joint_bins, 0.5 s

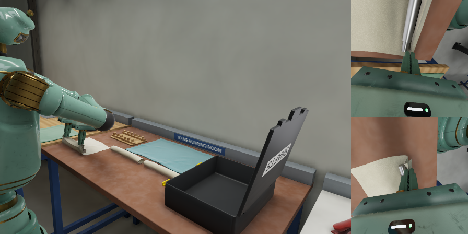R joints 69 1 -78 84 116 -124 32, 385 53 61, -22 -1 -97, -97 0 22, 2. L joints 95 47 -111 108 121 -91 -4, 394 225 58, -25 0 -97, -97 0 25, 2. Torso joints 327. Base. Camera -206 -1066 509, 75 62 -24, 65 -76 4

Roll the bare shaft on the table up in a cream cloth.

128 115 137 77 142 123 95 1 119 107 129 80 163 110 103 4 128 128 128 128
